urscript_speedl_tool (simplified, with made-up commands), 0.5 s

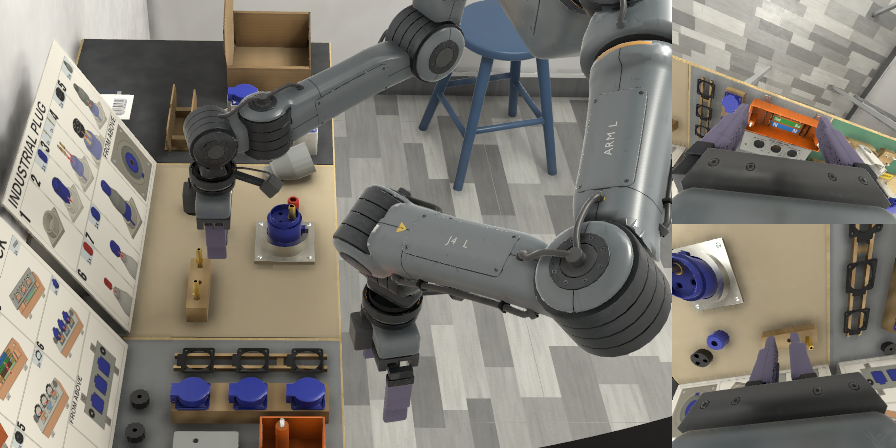R -144 1161 1253, 1 100 0, 3 0 -100, 20. L 96 1058 902, 0 100 0, 21 0 -98, 94. Base. Camera 1271, 2 66 75, 100 -3 0

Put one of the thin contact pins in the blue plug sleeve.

right: speedl(in_tool([-0.069, 0.072, 0.026, 0.00, 0.00, 0.00]), a=5)
right: rq_move(202)
left: speedl(in_tool([0.000, 0.000, 0.000, 0.00, 0.00, 0.00]), a=5)
left: rq_move(0)
set_base([0.000, 0.000, 0.000])
